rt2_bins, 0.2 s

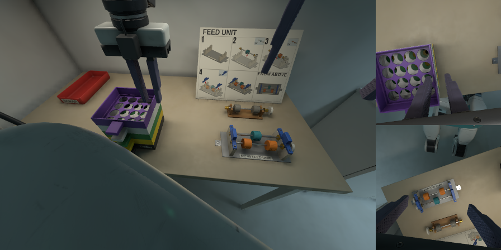R 402 -27 306, 0 0 -100, 0 100 0, 128. L 324 285 183, 0 0 -100, 46 -89 0, 28. Camera 135 42 408, 54 34 -77, 54 -84 0

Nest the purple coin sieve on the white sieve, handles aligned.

0 128 128 128 128 128 128 0 132 105 140 129 128 128 119
